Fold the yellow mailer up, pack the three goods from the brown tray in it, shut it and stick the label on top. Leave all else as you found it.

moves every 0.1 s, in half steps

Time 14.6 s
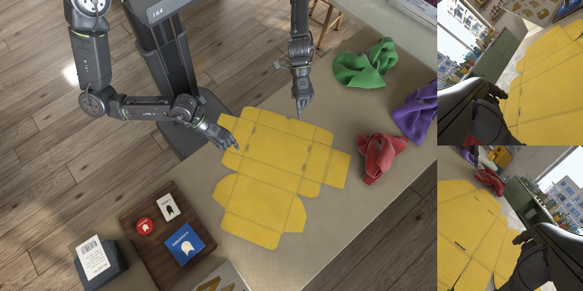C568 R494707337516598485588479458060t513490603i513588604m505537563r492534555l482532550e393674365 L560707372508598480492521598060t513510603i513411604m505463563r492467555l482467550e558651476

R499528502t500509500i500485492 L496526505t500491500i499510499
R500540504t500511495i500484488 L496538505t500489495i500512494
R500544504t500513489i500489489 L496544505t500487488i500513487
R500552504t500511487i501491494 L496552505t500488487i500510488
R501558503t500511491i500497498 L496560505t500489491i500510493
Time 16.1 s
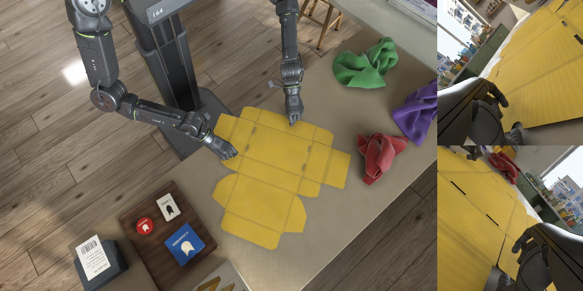C568 R495736338516598485588479458022t513516590i513563592m505537562r492534556l482533550e398680374 L559736373509598480493521597022t514485590i514436591m505463562r492466555l482467550e549663470

R499512502t500499500
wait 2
L500504500t501501501
hold
Rt501498502 Lt501502502
R504504502 L498504495500498500500
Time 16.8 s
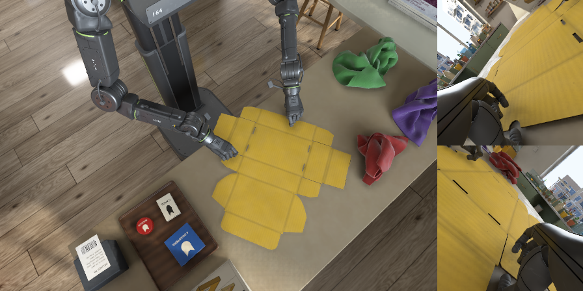C568 R495737338516598485588479458022t513516590i513564592m505537563r492534556l482533550e398680374 L559736373509598480493521598022t513484590i514436591m505463562r492466555l482467550e549663469

R512502503t502498502 L497504488
R518502504 L495504482
R520502505501498498500 L495504482
R517504506 L494504486
R513504506 L492502489
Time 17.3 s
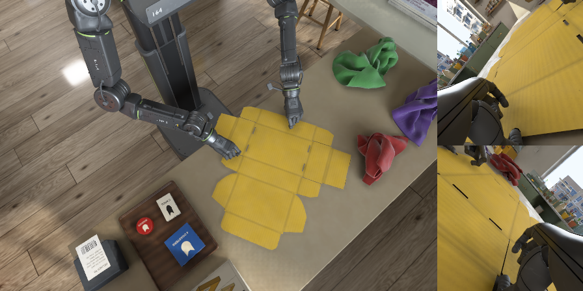C568 R498736339516598485589479459023t513515590i513564592m505537563r492534556l482533550e401680374 L559736370509598481492520598023t513485590i514436591m505463562r492466555l482467550e548663467

R508504502t502499502 L489502495t502501502
R503504495t503499502 L485504499498496499500
R500504482 L476504504498494499500
R496504467 L464504509500488500500t505501501
R496506449500496500500 L449504513500486500500t507501501
